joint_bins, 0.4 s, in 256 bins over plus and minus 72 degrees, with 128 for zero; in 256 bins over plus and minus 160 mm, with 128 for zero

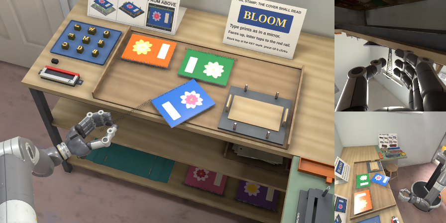R joints -38 96 -4 62 110 -103 -78, 739 154 5, 78 -62 8, 62 78 0, 22, tips 0 -23 176, 30 20 178, 0 22 178, -30 20 178. Torso joints 824. Base. Camera -32 -344 1303, 56 19 -81, 32 -95 -1

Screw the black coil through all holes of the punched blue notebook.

128 128 128 128 128 128 128 15 128 132 128 128 124 128 128 124 128 128 123 128 128 128 128 128
